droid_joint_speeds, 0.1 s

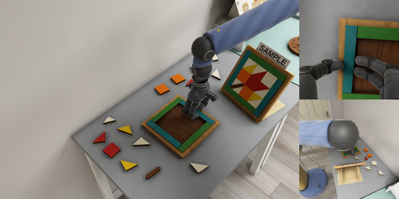R joints 100 41 -116 111 -70 0 68, 704 -223 27, 0 0 -100, -2 100 0, 25, tips 0 -25 159, 15 23 160, -15 23 160. Torso joints 714. Base. Camera 203 460 1045, 52 -43 -74, -68 -73 -6

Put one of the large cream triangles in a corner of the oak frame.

[0.08, 0.06, 0.03, -0.03, -0.11, 0.10, 0.04, 0.80, 0.000, 0.000, 0.000, 0.000, 0.000, 0.000, 0.000, 0.000, 0.000, 0.000, 0.000, 0.000, 0.00]
